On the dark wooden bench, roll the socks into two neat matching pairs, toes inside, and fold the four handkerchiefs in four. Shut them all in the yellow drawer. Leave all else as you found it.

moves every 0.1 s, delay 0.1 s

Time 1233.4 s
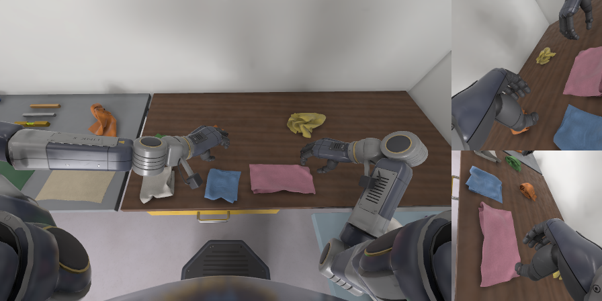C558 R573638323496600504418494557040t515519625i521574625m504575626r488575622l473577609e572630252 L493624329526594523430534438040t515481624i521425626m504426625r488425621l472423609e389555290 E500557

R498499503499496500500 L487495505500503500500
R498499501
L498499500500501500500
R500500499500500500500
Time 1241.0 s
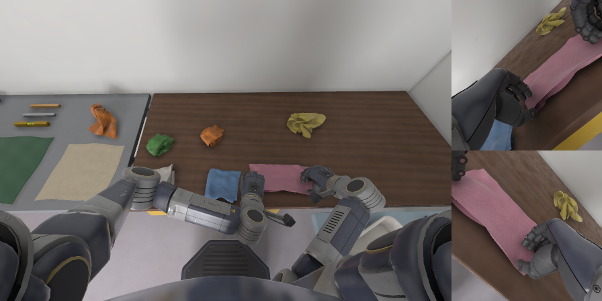C557 R577665315500600500479500598026t515526624i521567625m504567625r488568622l472570609e536630235 L527663313506595529482530406022t515472625i521435625m504434626r488434621l472431610e444614294 E500557

Rm499501500
hold
hold
hold
R499502499
Rm500500501
Rm501500501
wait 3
Rt500504500i500496500m500495500r500495500l500495500
R500503499
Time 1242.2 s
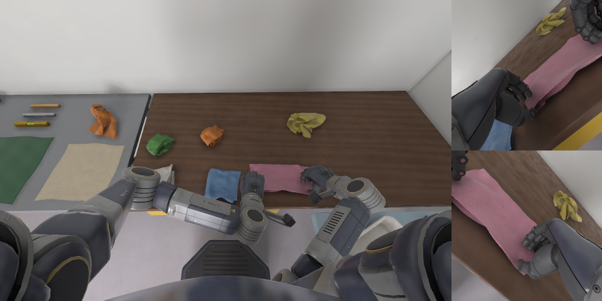C558 R577664315500600500479500598025t515527624i521567625m504567625r488568622l472570609e536630235 L527663313505595529482530406022t515472625i521435625m504434626r488434621l472431610e444614294 E500557

Rt500505500i500495500m500495500r500495500l500495500
Rt500505500i500495500m500495500r500495500l500494500
Rt500505500i500495500m500495500r500495500l500494500
R499502499t500505500i500495500m500495500r500495500l500494500
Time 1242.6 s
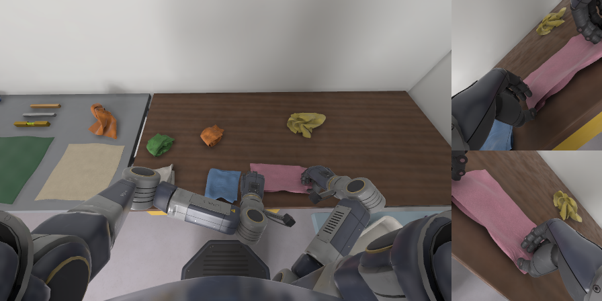C557 R577664315500600500479500598015t515531625i521562626m504560625r488561622l472562609e536630235 L528663313506595529482530406022t515472625i521435625m504434626r488434621l472431610e444614294 E500557

Rt500506500i500494500m500495500r500495500l500494500
R499503499t500506500i500494500m500495500r500495500l500494500
Rt500507500i500494500m500495500r500495500l500494500
Rt500507499i500494499m500495500r500495500l501494500
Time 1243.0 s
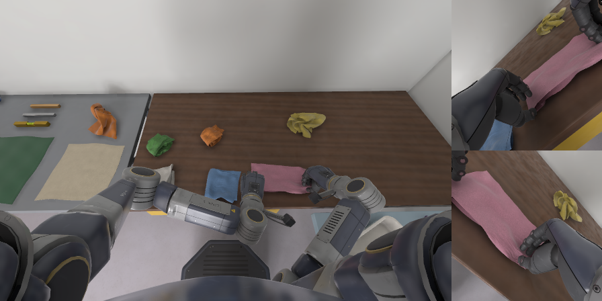C558 R577664315500600500479500598005t515535625i521555626m504554625r488554622l472554610e536630235 L527663313505595529482530406022t515472625i521435625m504434626r488434621l472431610e444614294 E500557

R500503499t500503499i500493499m500495500r500495500
Ri500494499m500494500r500495500
R500502499t501511497m500498499
Rt503528490i499489495m500495496
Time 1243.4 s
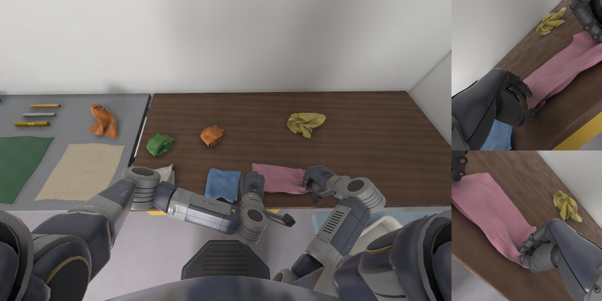C557 R577664315500600500479500598000t515535625i521550626m504549626r487548622l473549610e536630235 L528663313505595529482530406022t515472625i521435625m504434626r488434621l472431610e444614294 E500557

R500503498t505541480i498482491m501491494
Rt505542476i497478488m501490494
hold
Rt506540477
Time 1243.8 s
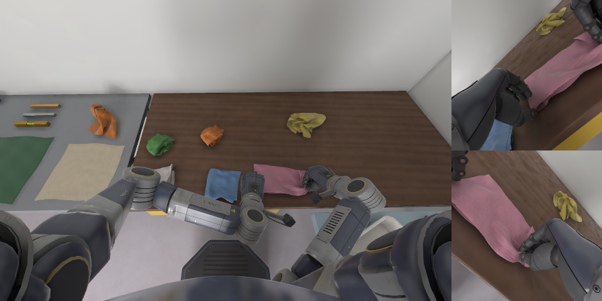C557 R577664315500600500479500598000t515541624i521552626m503549625r487547622l473549610e536630235 L527663313505595529482530406022t515472625i521435625m504434626r488434621l472431610e444614294 E500557

Rm502490495
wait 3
Ri497475488
hold
Ri497475488
Rm502490495
hold
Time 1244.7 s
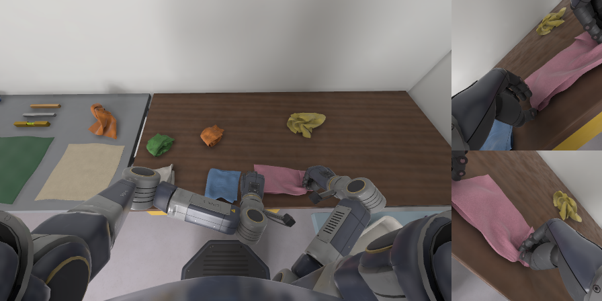C557 R577664315500600500479500598000t515542624i522552626m503548625r487547622l473549610e536630235 L528663313505595529482530406022t515472625i521435625m504434626r488434621l472431610e444614294 E500557

Rm501489494
hold
Rt504539477
R498503499
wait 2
Lt500494500i500505500m500506500r500504500l500506500
hold
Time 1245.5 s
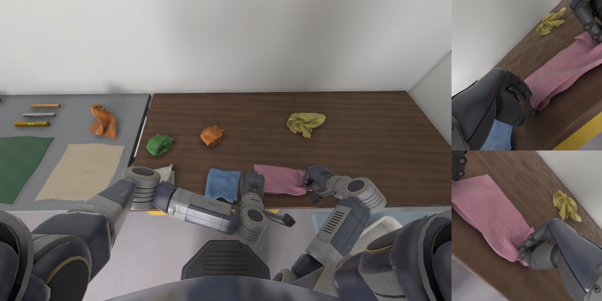C557 R577664315501600500479500598000t516543624i522553626m506549625r487547622l473549610e536630235 L527663313505595529482530406022t515472625i521435625m504435626r488434621l472432610e444614294 E500557

Lt500494500i500506500m500506500r500504500l500506500
Lt500495500i500506500m500506500r500504500l501506500
Lt500495500i500506500m500506500r500504500l501506500
Lt500495500i500506500m500506500r500505500l500506500
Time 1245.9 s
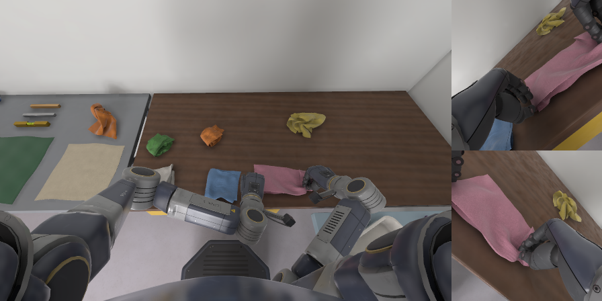C557 R577664315501600500479500598000t516543624i522553626m506549625r487547622l473549610e536630235 L527663313505595529482530406006t515464625i521442626m504443626r488440621l472440610e444614294 E500557

Lt500495500i500506500m500506500r500505500l500506500
Lt500495499i500506499m500506499r500505500l500506500
Lt500494499i500507498m500506499r500505500l500506499
Lt500494500r500505500
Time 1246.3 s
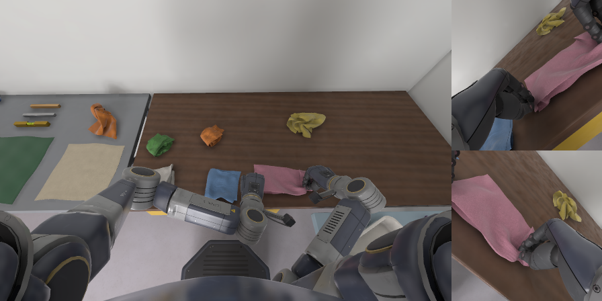C557 R577664315501600500479500598000t516543624i522553626m506549625r487547622l473549610e536630235 L527663313505595529482530406000t515460625i521449626m504451626r488446622l472448610e444614294 E500557

L500500499r500505500
Lt500494499i500503499m500501499r500505500
L500501499t502482493i498511496m500506497
L499501499t504466485i497519492m501510495
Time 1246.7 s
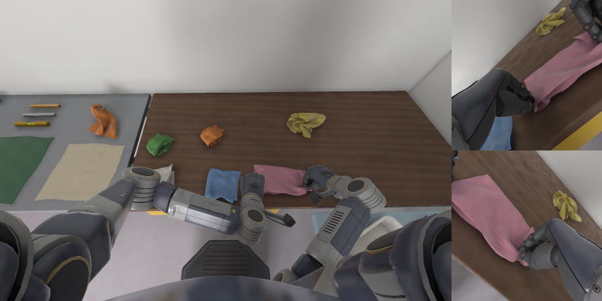C557 R577664315501600500479500598000t516543624i522553626m506549625r487547622l473549610e536630235 L528663313505595529482530406000t515458626i522449626m504451626r487452622l472451609e444614294 E500557

Lt506458476i497525487m502513493
L500500499m501512493
L500500498t506460477i496524487
hold
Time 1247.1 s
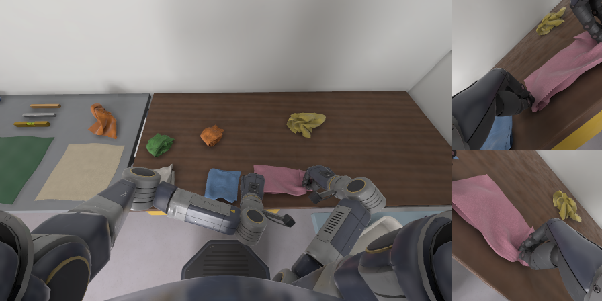C557 R577664315501600500479500598000t516543624i522553626m506549625r487547622l473549610e536630235 L528663313506595529482530406000t513452624i522450626m504452626r488453622l472451609e444615294 E500557

hold
Lt507463478
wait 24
R498501499 L500498500499499500500
R498498500501499500500 L500496502498499500500
R499495501503499500500 L500493503498500501500
